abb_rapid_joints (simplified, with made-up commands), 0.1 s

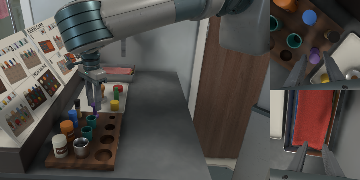R joints 78 -12 -87 34 79 -83 -3, 733 103 143, 0 0 -100, 75 -66 0, 39. L joints 26 83 -52 118 71 -71 -51, 399 509 88, 0 0 -100, 100 7 0, 44. Torso joints 795. Base. Camera -319 894 571, 68 -57 -46, -64 -77 1
T_ROB_R: MoveAbsJ [78.3,-11.8,-86.8,34.2,79.1,-83.3,-2.7], v10, fine, tool0;
T_ROB_R: g_MoveTo 38.5;
T_ROB_L: MoveAbsJ [26.3,83.3,-52.2,117.9,71.5,-70.6,-50.7], v10, fine, tool0;
T_ROB_L: g_MoveTo 43.8;
Set_torso [794.8];
Set_base [0.0,0.0,0.0];

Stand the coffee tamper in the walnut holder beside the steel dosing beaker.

T_ROB_R: MoveAbsJ [78.3,-11.9,-86.8,33.9,79.1,-83.2,-2.9], v20, fine, tool0;
T_ROB_L: MoveAbsJ [30.4,81.5,-49.5,119.2,74.0,-77.5,-49.8], v200, fine, tool0;
T_ROB_L: g_MoveTo 45.2;
Set_base [0.2,0.0,0.0];
